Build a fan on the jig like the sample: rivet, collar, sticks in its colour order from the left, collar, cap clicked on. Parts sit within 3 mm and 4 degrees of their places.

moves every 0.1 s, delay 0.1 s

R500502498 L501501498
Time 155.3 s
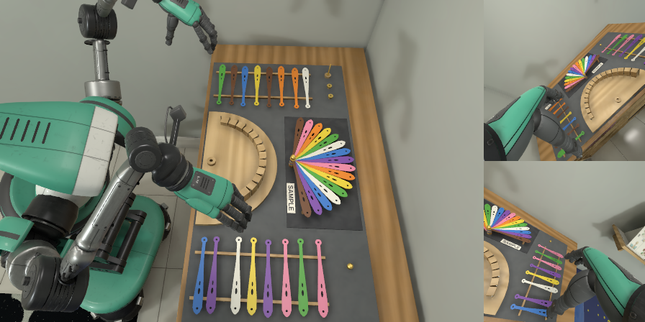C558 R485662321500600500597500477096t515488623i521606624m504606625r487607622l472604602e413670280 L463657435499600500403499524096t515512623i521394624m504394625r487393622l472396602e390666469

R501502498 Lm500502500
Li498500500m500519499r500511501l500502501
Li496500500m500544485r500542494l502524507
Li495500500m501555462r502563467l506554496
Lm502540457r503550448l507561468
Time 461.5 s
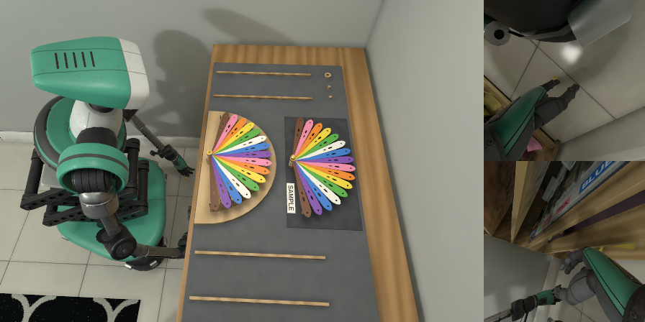C558 R444868410468506595590534528033t515523625i524571625m506570626r490540566l479539560e392790345 L414919510534559574490424565048t571416589i534358598m506346602r478361603l452382589e369793496

Lt497497499m500497496r499491490l498494493
Lt499499499r499495494
Lr499497496
Lr500499499
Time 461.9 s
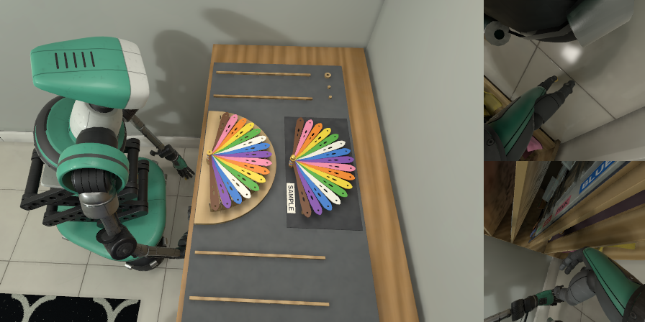C558 R444868410468506595590534528033t515523625i524571625m506570626r490540566l479539560e392790345 L414919510534559574490424565049t568413587i534354593m506343598r477353594l451376582e369793496

L500501500
L500502500
L500504500
L500505501
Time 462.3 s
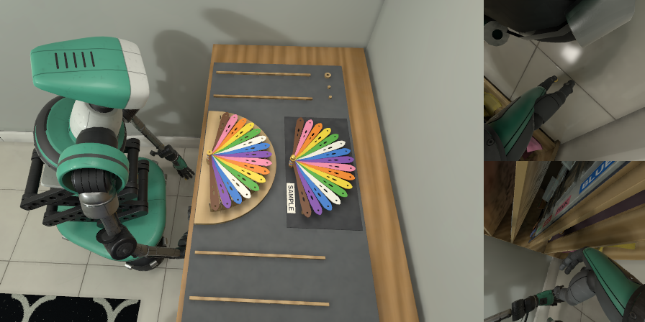C558 R444868410468506595590534528033t515523625i524571625m506570626r490540566l479539560e392790345 L414920510534558574490424565049t569413587i534354593m506343598r477352593l451376582e370793495

L500507500
L500507500
L500507499
L499506500
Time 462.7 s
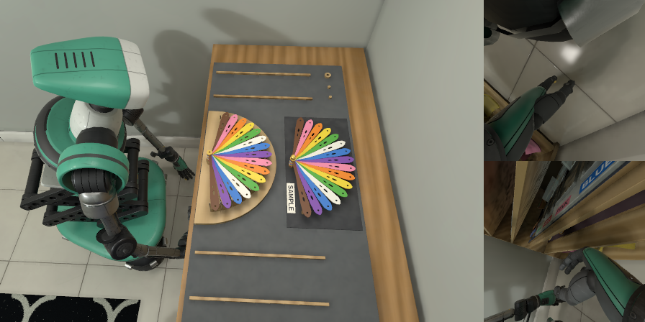C558 R444868411468506595590534528033t515523625i524571625m506570626r490540566l479539560e392790345 L414922510534558574490424565049t569413587i534354593m506343598r477352593l451376582e375794491

L500505500
L500503500
L500501500
hold
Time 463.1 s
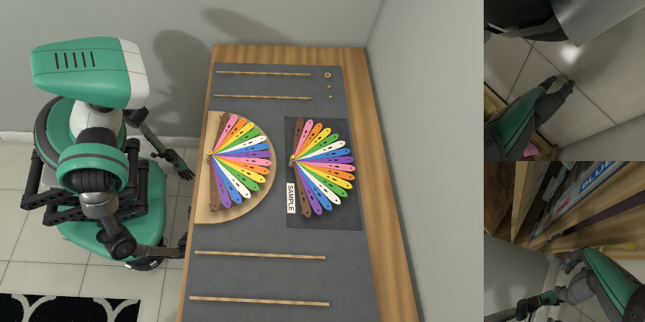C558 R444868410468506595590534528033t515523625i524571625m506570626r490540566l479539560e392790345 L414924510534558574490424565049t569413587i534354593m506343598r477352593l451376582e380794489

hold
hold
L500500501
L501500501
L501500501
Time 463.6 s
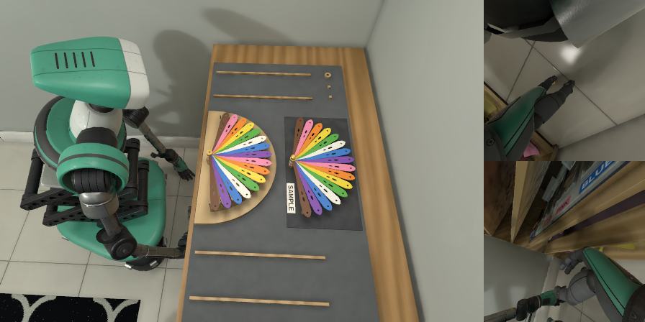C558 R444868410468506595590534528033t515523625i524571625m506570626r490540566l479539560e392790345 L414924510534558574490424565049t569413587i534354593m506343598r477352593l451376582e381794489

hold
hold
hold
Lt502503502i500501501
Lt510522511i496504505m500503503
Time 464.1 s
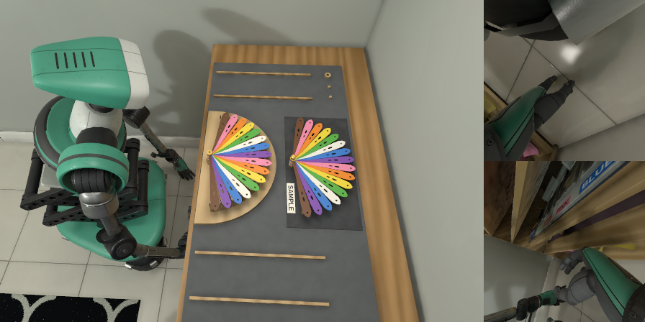C558 R444868410468506595590534528033t515523625i524571625m506570626r490540566l479539560e392790345 L414924510534558574490424565049t569413587i534354593m506343598r477352593l451376582e381794488

Lt505558527i491509510m499511509r504505505l504500501
Lt477590529i490510510m499520510r507508507l508499501
Lt441597510i493508506m499522508r509514508l512499501
Lt446565497i495505503m501512502r506509504l513499501
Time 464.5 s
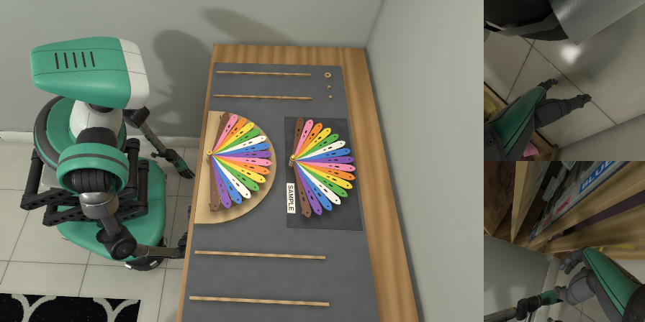C558 R444868410468506595590534528033t515523625i524571625m506570626r490540566l479539560e392790345 L414924510534558574490424565096t564484619i527364604m502359608r483359600l457375583e381794488

Lt465534487i496503502m502504499l510500500
Lt487513491i496505503m502500498r501503501l506500500
Li495505503m503501498
Lt497502496i495504502m504502498l501500501
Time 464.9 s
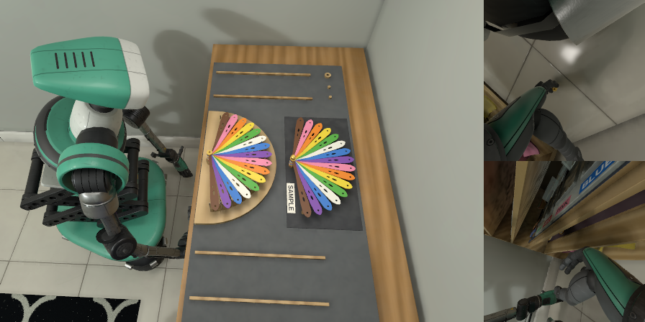C558 R444868410468506595590534528033t515523625i524571625m506570626r490540566l479539560e392790345 L414924510534558574490424565096t517535609i525370607m502368608r487368604l469375583e381794488

Lt499501498i494502501m504503499l501500500
Li494501500m505503500
Li493500500m505502501
Li493500499m506502501
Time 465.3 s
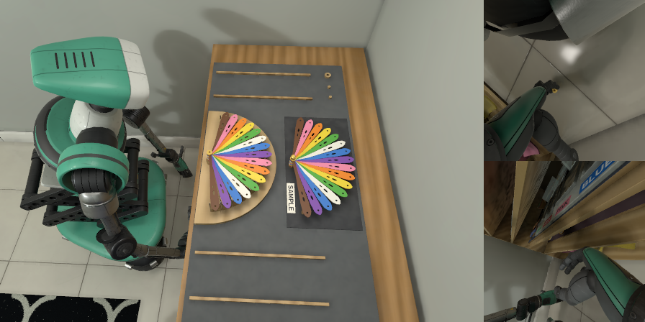C558 R444868410468506595590534528033t515523625i524571625m506570626r490540566l479539560e392790345 L414924510534558574490424565096t515537606i524373608m502370607r487369604l469375584e381794488

Lt500496505i495503503m504504506r500505504l501503504
Lt500490509i497508507m503509510r500510509l502507509
Lt500488509i497510509m502510510r500512510l502509509
Lt500489507i497512509m503513509r500512509l501510509
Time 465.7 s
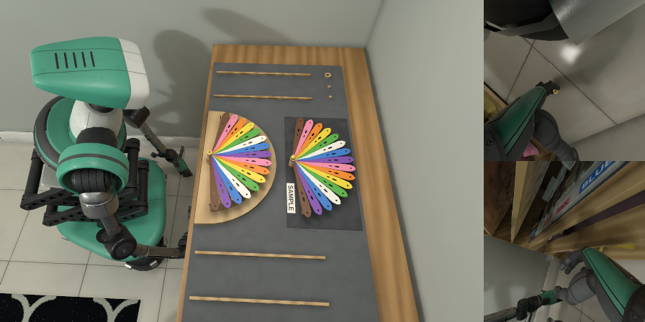C558 R444868410468506595590534528033t515523625i524571625m506570626r490540566l479539560e392790345 L414924510534558574490424565096t515530612i524377613m501376614r487376610l471380590e381794488

Lt500493504i497513508m503514508r500513508l501509508
Lt500496502i497515507m503513507r500513507l500509507
Lt500497502i497514505m503512505r500512504l501510507
Lt500496502i497511502m503512502r500511502l500509506
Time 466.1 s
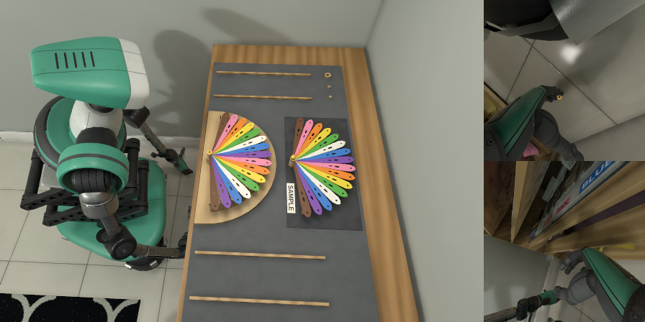C558 R444868410468506595590534528033t515523625i524571625m506570626r490540566l479539560e392790345 L414924510534558574490424565096t515521618i524394624m501391624r487392620l472392600e381794488

Lt500493504i497508501m502512501r500511501l500508505
Lt500492504i498509500m502499500r500513500l500506503
Lt500490504i498512500r500512500l501507503
Lt500488502i498512500r500512500l501508503
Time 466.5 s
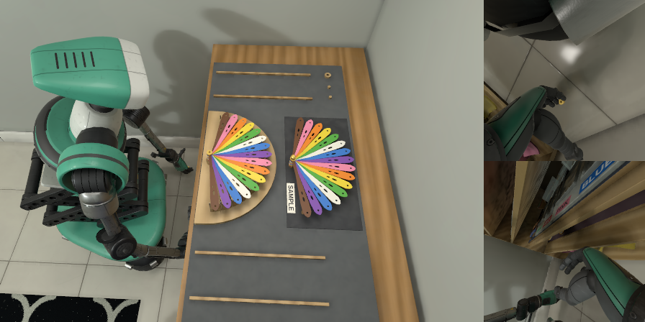C558 R444868410468506595590534528033t515523625i524571625m506570626r490540566l479539560e392790345 L414924510534558574490424565095t515513623i523408625m502398625r487408622l472402606e381794488

Lt500490501i499512500r500512500l500507503
Lt500491500i500512500r500512500l500510502
Lt500489500i500512500r500512500l500513501
Lt500488500i500512500r500512500l500512500
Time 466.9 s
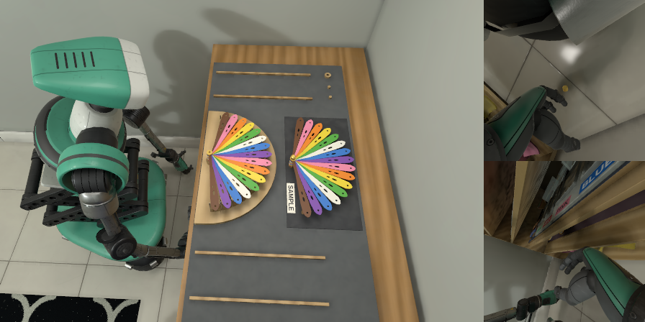C558 R444868410468506595590534528033t515523625i524571625m506570626r490540566l479539560e392790345 L414924510534558574490424565075t515500624i521424625m504395625r487423622l473414610e381794488

Lt500488500i500512500r500512500l500510500
Lt500489500i500512500r500512500l500511500
Lt500489500i500506500l500511500
Lt500489500i500506500r500505500l500511500
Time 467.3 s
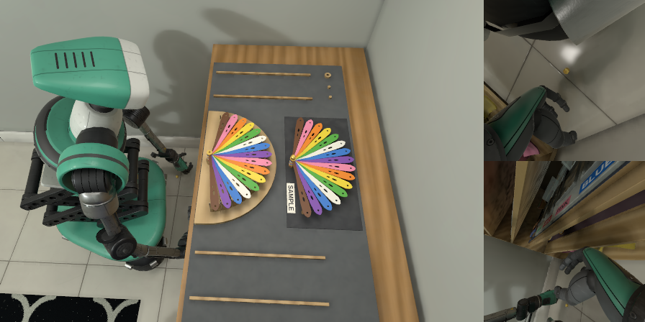C558 R444868410468506595590534528033t515523625i524571625m506570626r490540566l479539560e392790345 L414924510534558574490424565053t515485624i521438626m504395625r487438622l472429609e381794488

Lt500490500r500503500l500505500
Lt500489500l500506500
Lt500489500
Lm500501500r500498500l500501500
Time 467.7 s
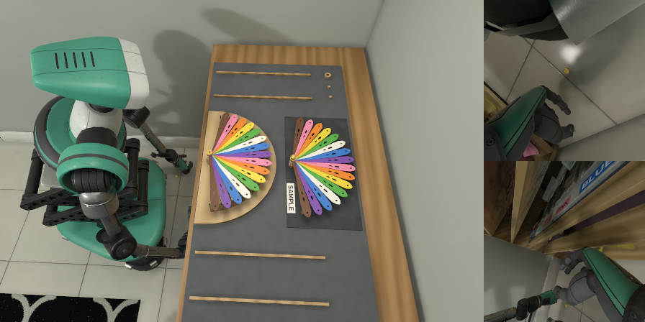C558 R444868410468506595590534528033t515523625i524571625m506570626r490540566l479539560e392790345 L414924510534558574490424565038t515472625i521443626m504395625r487442622l472438610e381794488

Lt500498499i499503499m500504500r500485500l500485500
Lt499500500i500501500m500501500r500492500l500492500
Lt500497500m500506500r500505500l501505499
Lt500497500i500499500m500510500r500506500l501506499
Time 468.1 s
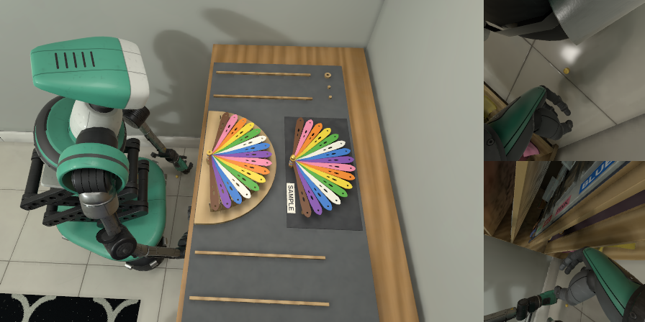C558 R444868410468506595590534528033t515523625i524571625m506570626r490540566l479539560e392790345 L414924510534558574490424565031t515467624i521444625m504398625r487432622l472430610e381794488

Lt500496500m500512500r500506500l501506500
Lt500498500m500512500r500504500l500503500
Lm500512500
Lm500512500
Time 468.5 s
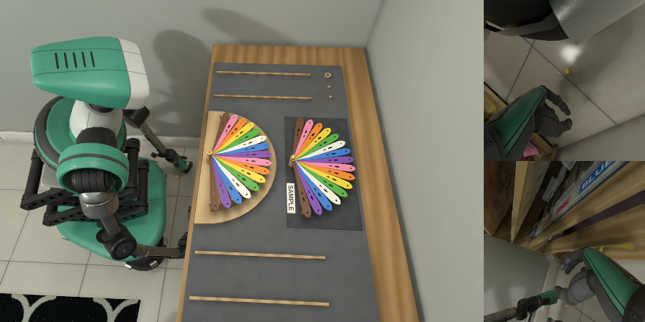C558 R444868410468506595590534528033t515523625i524571625m506570626r490540566l479539560e392790345 L414924510534558574490424565020t515463624i521443625m504412625r487441622l472439609e381794488

Lm500512500
Lm500512500
Lm500512500
Lm500512500
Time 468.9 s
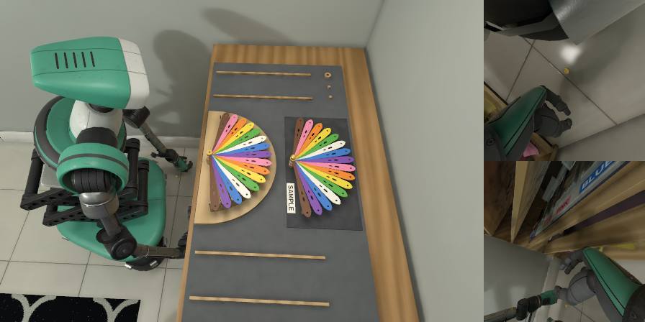C558 R444868410468506595590534528033t515523625i524571625m506570626r490540566l479539560e392790345 L414924510534558574490424565012t515463624i521443625m504428625r487443622l472440609e381794488

Lm500512500
Lt500496499i500502500m500500499
Lt500501500i500499500m500501500
Lt500501500i500499500m500502500
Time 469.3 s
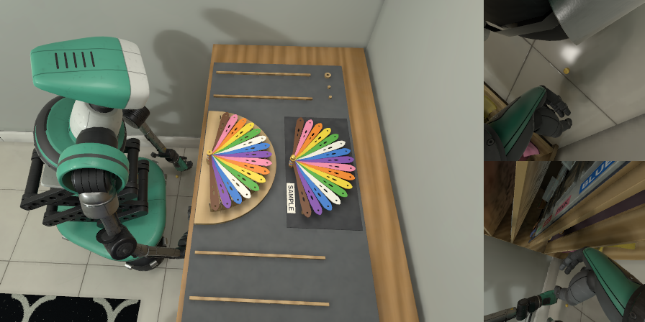C558 R444868410468506595590534528033t515523625i524571625m506570626r490540566l479539560e392790345 L414924510534558574490424565006t515462624i521444625m504437625r487443622l472440609e381794488

Lt500495499i500502499m500504500
Lt501488496i500506498m500504499
Lt500501500i500499500m500501500
Lm500502500
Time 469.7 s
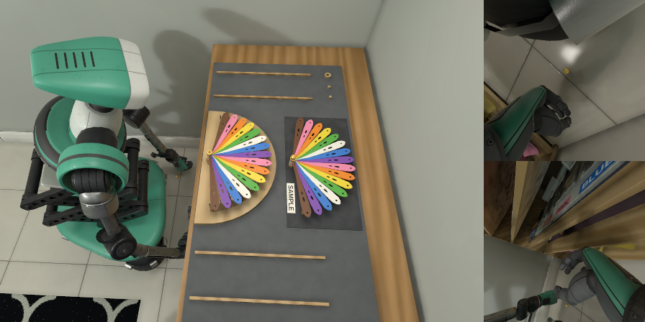C558 R444868410468506595590534528033t515523625i524571625m506570626r490540566l479539560e392790345 L414924510534558574490424565000t515457623i521446624m504441625r487443622l472440609e381794488

Li500498501
hold
hold
hold
L498499501
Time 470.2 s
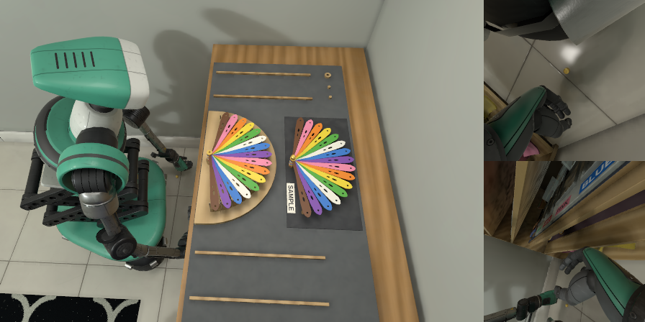C558 R444868410468506595590534528033t515523625i524571625m506570626r490540566l479539560e392790345 L414924510534558574490424565004t515463624i521443625m504442625r487443622l472440609e381794488

L495498502
L488497504
L483495506500501500500
L478494508
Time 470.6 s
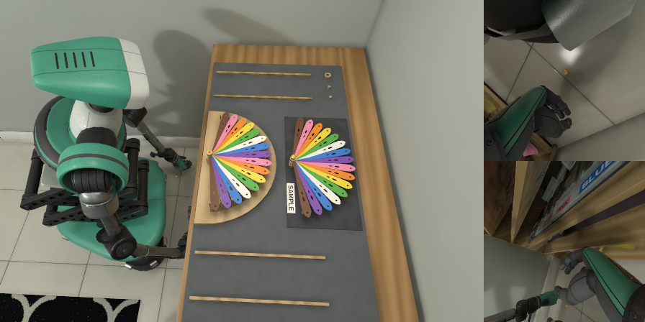C558 R444868410468506595590534528033t515523625i524571625m506570626r490540566l479539560e392790345 L411923511534559573490424565004t515463624i521443625m504442625r487443622l472440609e374794492

L476494508500501499500
L476494508499502499500
L476494508
L478493508
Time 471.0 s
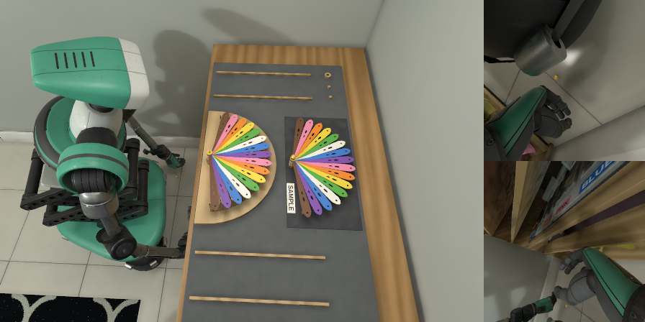C558 R444868410468506595590534528033t515523625i524571625m506570626r490540566l479539560e392790345 L402921514536559572491425566004t515463624i521443625m504442625r487443622l472440609e363792497

L479494507500501500500
L485496505
L491498503
hold
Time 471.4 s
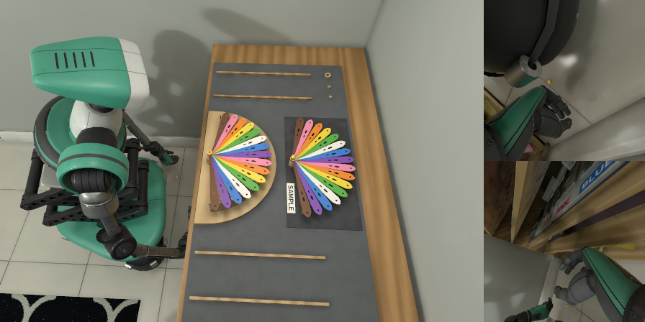C558 R444868410468506595590534528033t515523625i524571625m506570626r490540566l479539560e392790345 L394919517537559572492425566004t515463624i521443625m504443625r487443622l472440609e357790500

hold
hold
L500500500i500499500
Lt508497500i502485502m500495503r500498500
Lt533485494i506454499m500475507r499485504l498495501
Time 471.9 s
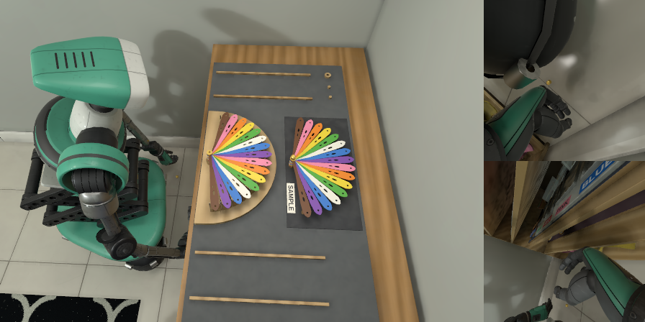C558 R444868411468506595590534528033t515523625i524571625m506570626r490540566l479539560e392790345 L394919517537559572492425566007t517462624i521439626m504441626r487442622l472440609e357790500

Lt547470481i509433485m500430497r495454502l490478500
Lt541456466i510435472m502419480r492430486l483457491
Lt521464469i507458472m502437471r492434473l482448477
Li504480481l489464478
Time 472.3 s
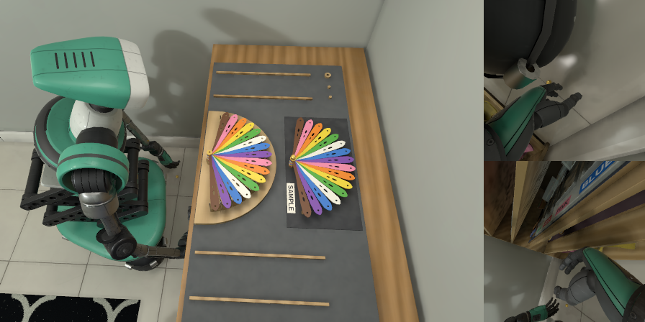C558 R444868410468506595590534528033t515523625i524571625m506570626r490540566l479539560e392790345 L394919517537559572492425566046t570421594i532363603m505357613r479373613l455397601e357790500

Lt500491492i502491490m501487486r498486488l496483485
Lt499497498m500493491r499491490l499492491
Lt499499499m500495494l499495494
Ll499497496
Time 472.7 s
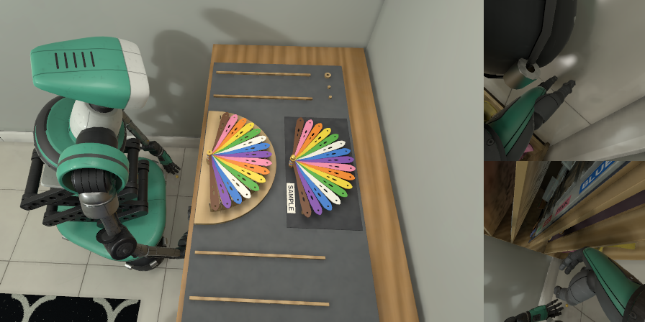C558 R444868410468506595590534528033t515523625i524571625m506570626r490540566l479539560e392790345 L394919517537559572492425566048t569412587i534354593m505343598r477353595l451377583e357790500

hold
L500501500
L499503500
L500506500
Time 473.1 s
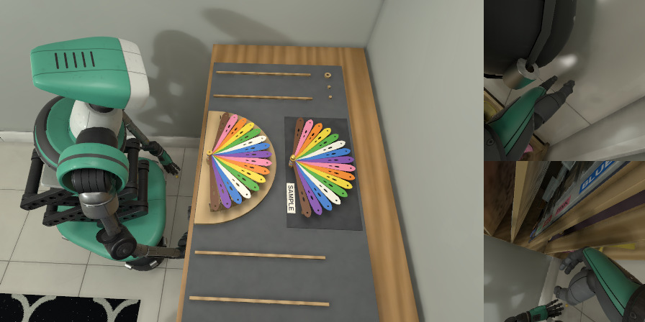C558 R444868410468506595590534528033t515523625i524571625m506570626r490540566l479539560e392790345 L394920517537559572492425566049t568413587i534354593m505343597r477352594l451377584e358790499

L500508499
L500509498
L499509499
L500507500
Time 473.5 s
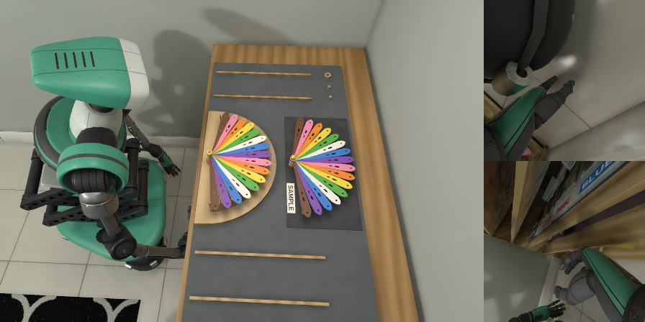C558 R444868411468506595590534528033t515523625i524571625m506570626r490540566l479539560e392790345 L394923516537559572492425566049t568413587i534354593m505343597r477352594l451377584e364792496

L501505501
L500502500499500500500
hold
L500500500
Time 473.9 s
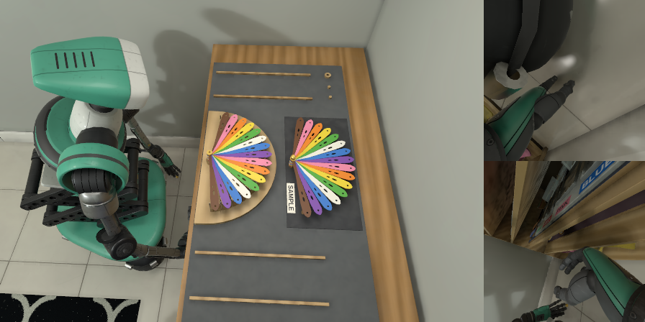C558 R444868410468506595590534528033t515523625i524571625m506570626r490540566l479539560e392790345 L394924517537559571492426566049t568413587i534354593m505343597r477352594l451377584e368793495

L502500499
L503500499
L503499499
L503498498
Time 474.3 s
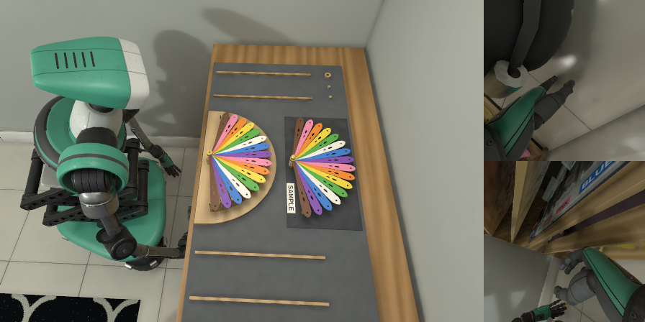C558 R444868410468506595590534528033t515523625i524571625m506570626r490540566l479539560e392790345 L395924516537560571492426566049t568413587i534354593m505343597r477352594l451377584e369793495

L503496499
L503495499
L505495500
L505496499
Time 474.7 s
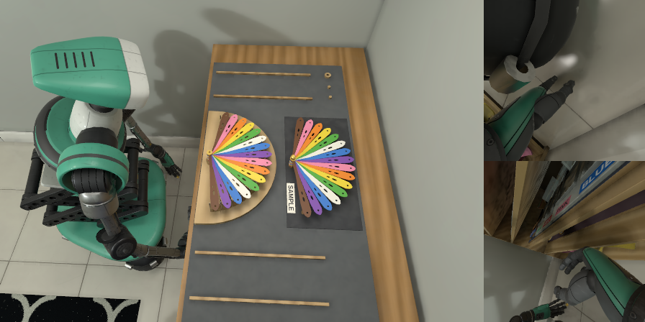C558 R444868410468506595590534528033t515523625i524571625m506570626r490540566l479539560e392790345 L396923516537560571492426566049t568413587i534354593m505343597r477352594l451377584e364792496

L505496499
L503496499e493499496
L504496499e494499496
L503494499e489498498
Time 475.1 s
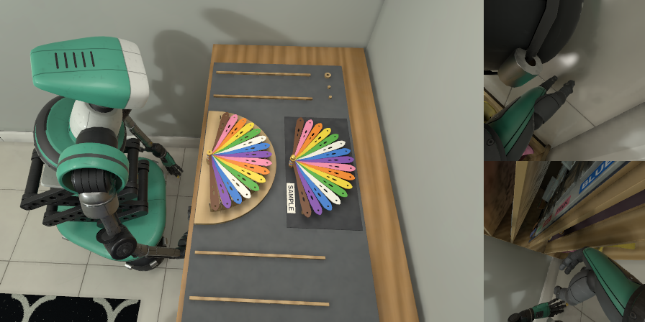C558 R444868410468506595590534528033t515523625i524571625m506570626r490540566l479539560e392790346 L398921515537560571492426567049t568413587i534354593m505343597r477352594l451377584e362792495

L503492499e485497501
L505493497
L507495495
L510496491
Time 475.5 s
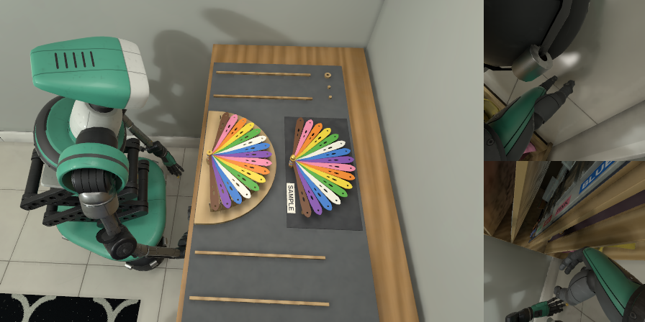C558 R444868411468506595590534528033t515523625i524571625m506570626r490540566l479539560e392790345 L400919514537560571492426566049t568413587i534354593m505343597r477352594l451377584e358791496

L512496489
L512497489
L509498492
hold
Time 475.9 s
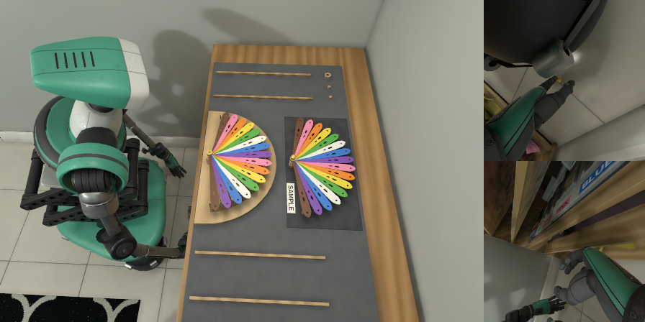C558 R444868410468506595590534528033t515523625i524571625m506570626r490540566l479539560e392790345 L404918510537560571492426566049t568413587i534354593m505343597r477352594l451377584e359791496

L502499499
hold
hold
L499501502500501499500
L499503505500502498500
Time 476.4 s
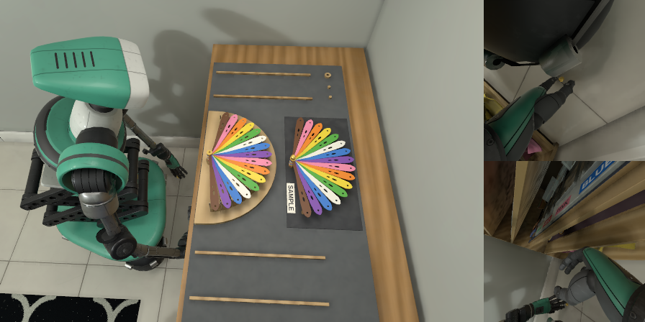C558 R444868410468506595590534528033t515523625i524571625m506570626r490540566l479539560e392790345 L405918510538559571492426566049t568413587i534354593m505343597r477352594l451377584e359791496

L499505509500502497500
L497506509500503498500
L495506507499503499500
L496505505
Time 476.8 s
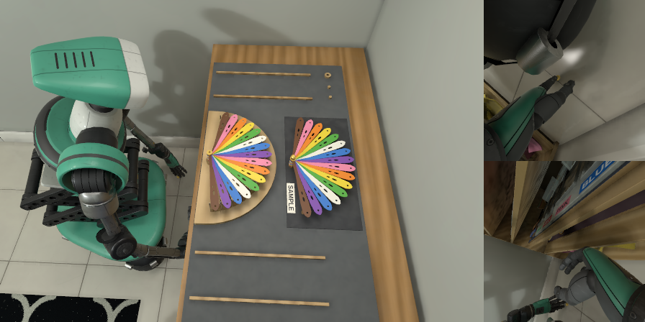C558 R444868410468506595590534528033t515523625i524571625m506570626r490540566l479539560e392790345 L404920513542559569492426567049t568413587i534354593m505343597r477352594l451377584e361792493

L499504503500501499500
L500503501
L500505499
L500506499
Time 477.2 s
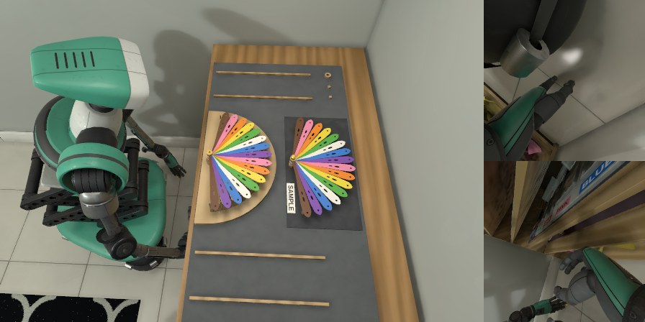C558 R444868410468506595590534528033t515523625i524571625m506570626r490540566l479539560e392790345 L403922514543558569492426567049t568413587i534354593m505343597r477352594l451377584e366793495

L499507499
L500507501
L501505501
hold
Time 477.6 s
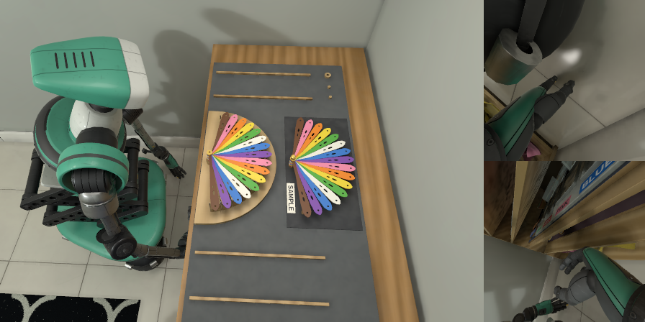C558 R444868410468506595590534528033t515523625i524571625m506570626r490540566l479539560e392790345 L404924514543558569492426567049t568413587i534354593m505343597r477352594l451377584e375794492

L499501500
hold
hold
hold
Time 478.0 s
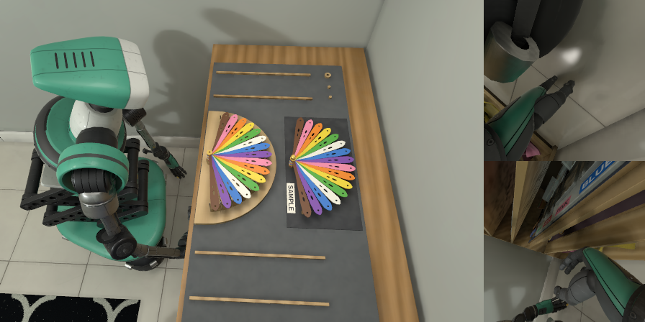C558 R444868410468506595590534528033t515523625i524571625m506570626r490540566l479539560e392790345 L404925514543558569492426567049t568413587i534354593m505343597r477352594l451377584e377794491

L500500500
hold
Lt503503502i499501501l500498498
Lt511526513i496503504m500502502r501501501
Lt502564528i492507508m499512509r503502502l503499499
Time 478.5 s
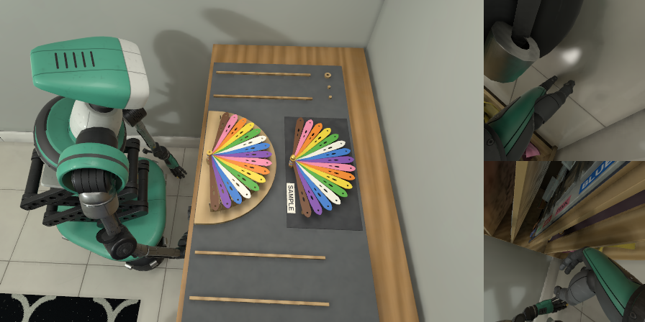C558 R444868410468506595590534528033t515523625i524571625m506570626r490540566l479539560e392790345 L404925514543558569492426567051t571415588i534355594m505343597r477352594l451377583e377794491

Lt471593527i490513511m499521510r507509507l508499501
Lt440593509i493509508m499522508r509514509l514499501
Lt446559495i494505503m501511501r507510506l512500501
Lt469527489i496504502l509500501
